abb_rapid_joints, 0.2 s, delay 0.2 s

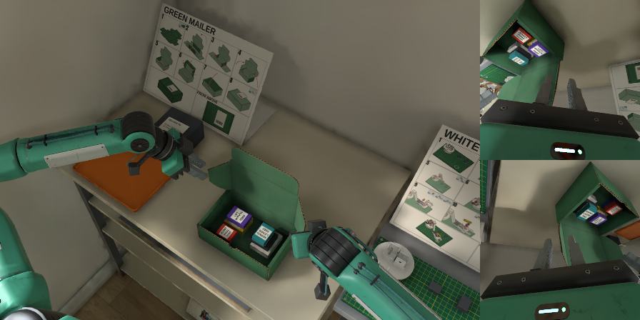R joints 93 34 -83 114 72 -66 40, 586 -4 969, 44 44 -79, -70 71 0, 28. L joints 109 72 -101 114 99 -57 -2, 587 308 973, 44 -42 -80, 69 72 0, 28. Torso joints 509. Base. Camera 81 -187 1896, 50 37 -78, 59 -81 0
T_ROB_R: MoveAbsJ [92.9,33.6,-83.0,113.8,72.4,-66.2,39.7], vmax, fine, tool0;
T_ROB_R: g_MoveTo 28.0;
T_ROB_L: MoveAbsJ [108.7,72.3,-100.5,114.3,99.5,-57.0,-2.3], vmax, fine, tool0;
T_ROB_L: g_MoveTo 28.0;
Set_torso [508.5];
Set_base [0.0,0.0,0.0];

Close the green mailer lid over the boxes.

T_ROB_R: MoveAbsJ [88.2,33.2,-77.6,94.8,101.5,-64.4,-18.6], vmax, fine, tool0;
T_ROB_L: MoveAbsJ [98.5,62.7,-91.1,90.2,123.7,-72.4,-53.2], vmax, fine, tool0;
Set_base [-0.1,0.0,0.0];
